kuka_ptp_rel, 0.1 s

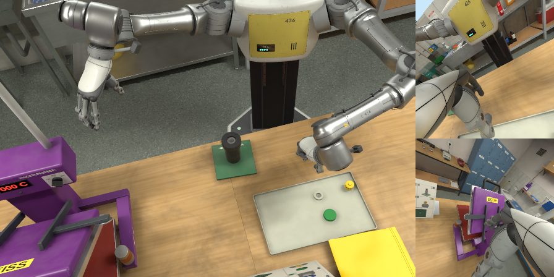R joints 101 79 -48 65 -113 106 -150, 629 -480 505, 0 0 -100, 87 -50 0, 104, tips 9 -10 133, 25 112 135, 7 113 135, -11 113 131. L joints 91 44 -78 86 135 -89 -94, 587 88 131, 0 -1 -100, 88 47 0, 28, tips 15 -19 122, 17 -80 123, 7 -47 80, -11 -44 71. Torso joints 725. Camera 1267 -87 1321, -54 -12 -83, -4 99 -12

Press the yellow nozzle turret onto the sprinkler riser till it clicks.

R: PTP_REL {A1 -0.08, A2 0.05, A3 0.01, A4 0.04, A5 0.04, A6 -0.05, A7 0.01}
L: PTP_REL {A1 -1.29, A2 2.00, A3 -0.36, A4 -0.22, A5 -0.39, A6 1.18, A7 0.37}
L: GRIP(25.7)
L: SET_thumb({thumb_x 0.2, thumb_y -1.0, thumb_z 0.5})
L: SET_index({index_x 0.6, index_y 2.4, index_z -0.5})
L: SET_middle({middle_x -0.2, middle_y 0.4, middle_z -1.8})
